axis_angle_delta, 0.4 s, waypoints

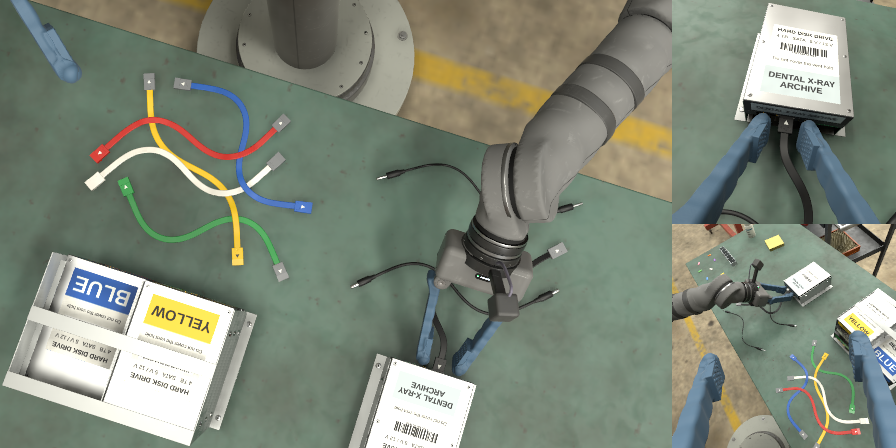R 403 -151 403, 57 49 -66, 62 -78 -4, 124. L 711 108 31, 70 -31 -65, -40 -92 0, 28. Camera 653 -38 923, -13 4 -99, 11 99 2

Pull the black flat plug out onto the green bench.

left position: 0.1 0.0 0.0; rotation: 0.07 -0.92 -0.40 0.1; gripper: 0.0
